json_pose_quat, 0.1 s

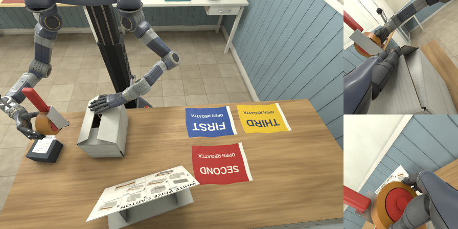R 592 -168 1100, 0 100 0, 100 0 0, 96, tips 14 -14 122, 20 104 125, 4 103 126, -13 99 122, -28 100 104. L 446 74 988, 8 -39 -92, -19 90 -40, 29, tips 56 -104 73, 27 -144 97, 4 -153 102, -17 -146 96, -40 -124 84. Base. Camera 981 352 1745, -54 6 -84, 5 100 3
{"right": {"position": [0.592, -0.168, 1.100], "rotation": [0.502, -0.499, -0.500, -0.500], "gripper": 0.096, "thumb": [0.014, -0.014, 0.122], "index": [0.020, 0.104, 0.125], "middle": [0.004, 0.103, 0.126], "ring": [-0.013, 0.099, 0.122], "little": [-0.028, 0.100, 0.104]}, "left": {"position": [0.446, 0.074, 0.988], "rotation": [0.022, -0.103, 0.974, -0.201], "gripper": 0.029, "thumb": [0.056, -0.104, 0.073], "index": [0.027, -0.144, 0.097], "middle": [0.004, -0.153, 0.102], "ring": [-0.017, -0.146, 0.096], "little": [-0.040, -0.124, 0.084]}, "base": [0.000, 0.000, 0.000]}

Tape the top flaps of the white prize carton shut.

{"right": {"rotation": [0.502, -0.499, -0.499, -0.500], "gripper": 0.088, "thumb": [0.017, 0.027, 0.127], "index": [0.020, 0.081, 0.129], "middle": [0.004, 0.089, 0.126], "ring": [-0.012, 0.095, 0.123], "little": [-0.027, 0.100, 0.104]}, "left": {"position": [0.445, 0.075, 0.965], "rotation": [0.022, -0.103, 0.974, -0.198], "gripper": 0.030, "thumb": [0.054, -0.105, 0.075], "index": [0.027, -0.144, 0.096], "middle": [0.004, -0.154, 0.102], "ring": [-0.018, -0.145, 0.097]}}
